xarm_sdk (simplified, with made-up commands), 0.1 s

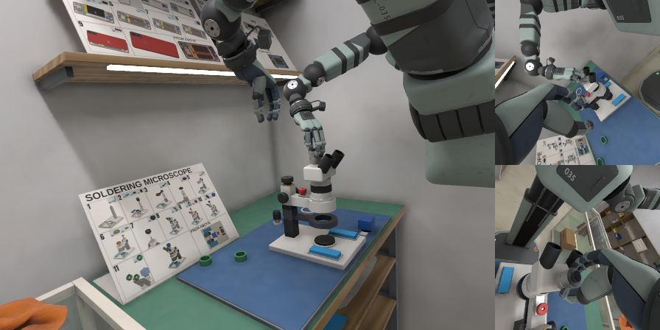R 408 -22 298, 1 0 -100, -76 65 -1, 40, tips 13 13 105, 20 65 106, 6 66 106, -8 34 55. L 396 200 414, 0 -1 -100, -8 100 -1, 30, tips 12 -18 105, 20 -60 105, 5 -61 105, -9 -34 55. Base. Camera 41 677 420, 65 -74 -18, -76 -65 -11
right.set_servo_cartesian([408.4, -22.3, 298.4, -179.5, 0.4, -130.8])
right.set_gripper_position(419)
right.move_thumb(12.6, 13.0, 104.8)
right.move_index(20.4, 64.9, 105.6)
right.move_middle(5.6, 65.8, 105.7)
right.move_ring(-8.3, 33.8, 55.0)
left.set_servo_cartesian([396.3, 200.3, 414.0, -179.7, -0.2, -175.3])
left.set_gripper_position(315)
left.move_thumb(12.1, -18.0, 104.7)
left.move_index(20.1, -60.2, 105.1)
left.move_middle(5.1, -60.8, 105.2)
left.move_ring(-8.5, -34.2, 55.1)
base.move(0.0, 0.0, 0.0)

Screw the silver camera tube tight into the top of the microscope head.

right.set_servo_cartesian([407.5, -23.1, 298.8, -179.5, 0.3, -126.8])
right.set_gripper_position(423)
right.move_thumb(12.7, 12.9, 104.8)
right.move_index(20.4, 64.6, 105.5)
right.move_middle(5.4, 66.1, 105.7)
right.move_ring(-8.3, 33.9, 54.8)
left.set_servo_cartesian([396.1, 200.0, 414.1, -179.7, -0.2, -175.3])
left.set_gripper_position(316)
left.move_thumb(12.3, -18.0, 104.7)
left.move_index(20.2, -60.0, 105.0)
left.move_middle(4.6, -60.6, 105.2)
left.move_ring(-8.5, -34.2, 55.2)
base.move(0.1, 0.0, 0.0)
